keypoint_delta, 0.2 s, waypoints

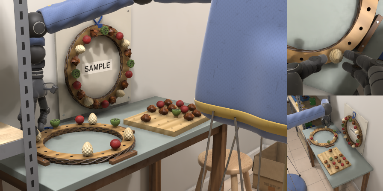R -377 471 1382, -1 100 -7, -30 -7 -95, 35, tips 0 -29 177, 15 29 178, -15 28 178. Base. Camera 546, 0 25 97, 100 0 0

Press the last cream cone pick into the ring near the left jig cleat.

R505486516499500496502500504t500500500i500500500m500500500 B500500500
